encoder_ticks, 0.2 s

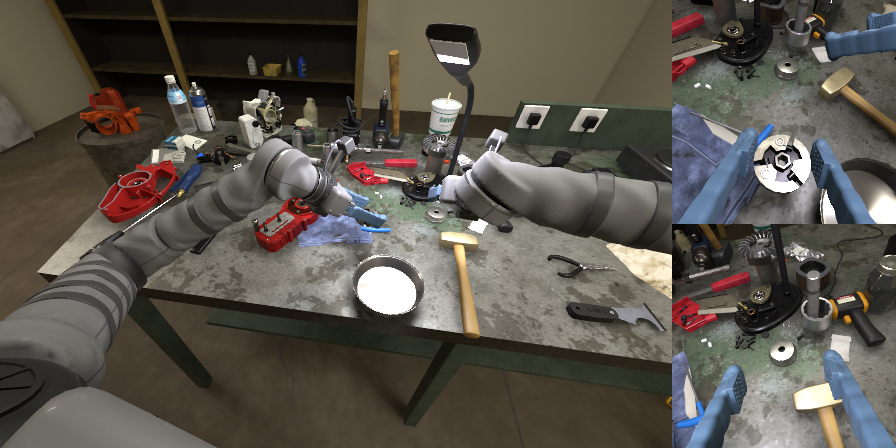R joints 95 29 -97 110 -164 90 60, 652 -53 153, 77 6 -64, 7 -100 -1, 80. L joints 47 45 -41 120 -146 82 -9, 582 120 121, 56 -50 -66, -67 -74 -1, 54. Camera 98 28 532, 69 25 -68, 34 -94 0
3134,2373,943,3295,179,3074,2726,80,2582,2559,1581,3417,387,2983,1947,54

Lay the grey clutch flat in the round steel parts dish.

3194,2249,748,3161,161,2994,2955,80,2560,2555,1566,3506,386,2993,1964,44
